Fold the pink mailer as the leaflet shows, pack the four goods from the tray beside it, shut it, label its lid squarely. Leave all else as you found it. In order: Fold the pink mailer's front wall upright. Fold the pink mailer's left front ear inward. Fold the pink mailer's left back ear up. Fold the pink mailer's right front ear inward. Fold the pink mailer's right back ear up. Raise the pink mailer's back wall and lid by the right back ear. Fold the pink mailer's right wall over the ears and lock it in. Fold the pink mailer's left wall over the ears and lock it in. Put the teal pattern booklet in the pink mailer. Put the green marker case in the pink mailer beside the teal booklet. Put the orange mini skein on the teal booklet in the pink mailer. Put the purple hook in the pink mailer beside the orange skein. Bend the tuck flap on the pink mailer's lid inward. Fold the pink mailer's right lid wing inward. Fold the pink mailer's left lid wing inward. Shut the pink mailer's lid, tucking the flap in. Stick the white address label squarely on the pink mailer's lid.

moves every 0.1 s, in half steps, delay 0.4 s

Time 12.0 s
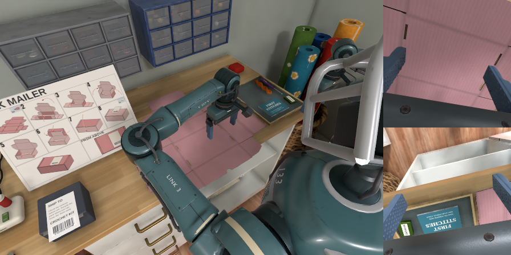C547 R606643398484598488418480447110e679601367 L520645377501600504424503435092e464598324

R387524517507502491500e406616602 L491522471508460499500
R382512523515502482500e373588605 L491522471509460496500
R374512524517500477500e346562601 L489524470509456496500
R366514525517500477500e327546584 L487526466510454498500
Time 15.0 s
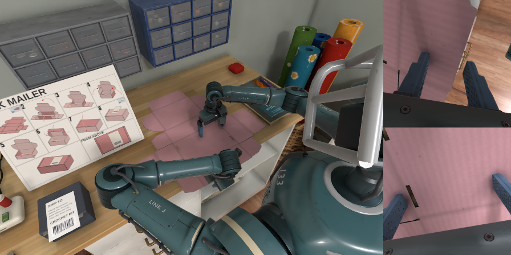C547 R514679408500600501416501446110e589630402 L510678348482594529551534421044e450613309

L492460518497498499500
L488454524494498496500
L481450535488498492500
L474450546483500489500
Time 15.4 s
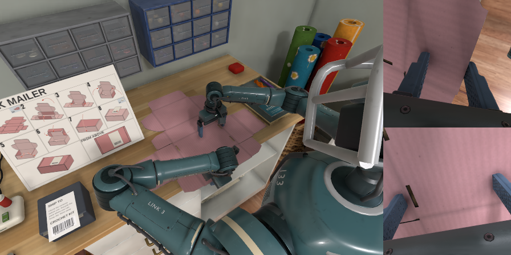C547 R514679408500600501416501446110e589630402 L508676350482594528551533421045e449612308

L470456556482500485500
L466468562482498487500
L462488563486498490500
L461502562489498493500
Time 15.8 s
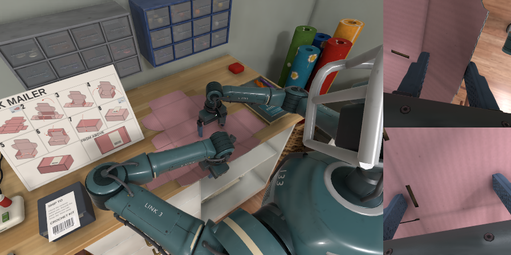C547 R514679408500600502415501447110e589630402 L505666354487597518552522418045e448606306

L460514560
L459522562
L462534557500500500500
L466546551
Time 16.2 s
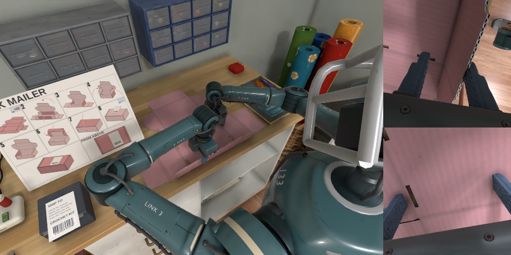C547 R514679408500600502415501447110e589630402 L498662365495600507554509416044e449606308

L474554538
L479556525
L484562521
L485568516e505524507
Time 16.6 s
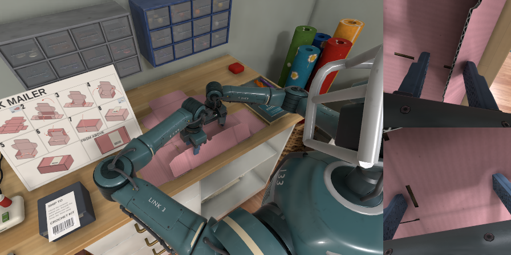C547 R514679408500600502415501447110e589630402 L491667376496600506554507416045e452609312

L486562514e500516500
L490548508
hold
L490542508
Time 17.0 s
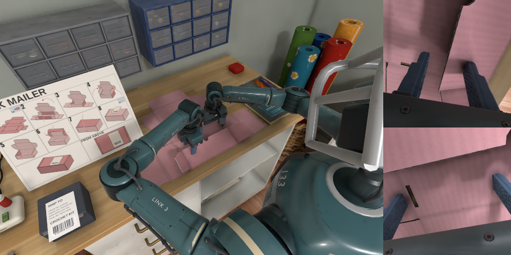C547 R514679408500600502415501447110e589630402 L490673379497600505554506416046e453612313

L494520502
L500492496
L511468479
L525450459
